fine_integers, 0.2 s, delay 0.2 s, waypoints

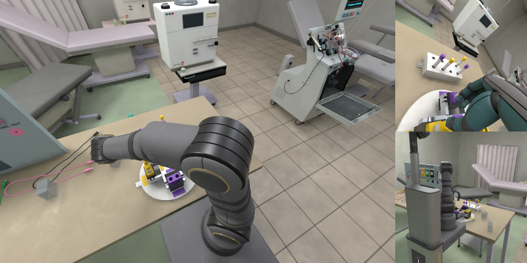R 403 157 155, 1 0 -100, 72 -70 1, 28, tips 13 19 105, 18 60 105, 3 60 105. Base. Camera 8 123 672, 58 -30 -75, -46 -89 0
40338,15675,15526,28886,12225,107,2768,1265,1946,10457,1785,5971,10528,294,5978,10500,0,0,0

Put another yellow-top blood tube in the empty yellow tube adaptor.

51088,11904,15100,25458,18401,44,2789,1264,1851,10457,1782,5980,10526,297,5959,10499,51,-66,0
